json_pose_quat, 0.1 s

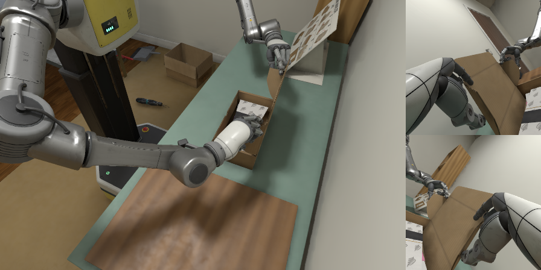R 690 -158 986, 31 69 -66, 31 58 75, 49, tips 11 6 133, 16 95 135, 7 47 80, -11 44 71. L 682 153 990, 36 -67 -66, -35 56 -75, 47, tips 11 -7 134, 16 -95 135, 7 -47 80, -11 -43 71. Base. Camera 771 -633 1525, -29 58 -76, 90 44 0
{"right": {"position": [0.690, -0.158, 0.986], "rotation": [0.081, 0.211, 0.885, 0.406], "gripper": 0.049, "thumb": [0.011, 0.006, 0.133], "index": [0.016, 0.095, 0.135], "middle": [0.007, 0.047, 0.080], "ring": [-0.011, 0.044, 0.071]}, "left": {"position": [0.682, 0.153, 0.990], "rotation": [0.093, -0.240, 0.877, -0.405], "gripper": 0.047, "thumb": [0.011, -0.007, 0.134], "index": [0.016, -0.095, 0.135], "middle": [0.007, -0.047, 0.080], "ring": [-0.011, -0.043, 0.071]}, "base": [0.000, 0.000, 0.000]}

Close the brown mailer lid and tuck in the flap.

{"right": {"position": [0.686, -0.173, 1.008], "rotation": [0.051, 0.211, 0.893, 0.395], "gripper": 0.050, "thumb": [0.011, 0.006, 0.134], "index": [0.016, 0.096, 0.135]}, "left": {"position": [0.676, 0.168, 1.010], "rotation": [0.064, -0.238, 0.886, -0.393], "gripper": 0.049, "thumb": [0.012, -0.006, 0.134], "index": [0.016, -0.096, 0.135], "middle": [0.007, -0.047, 0.079]}}
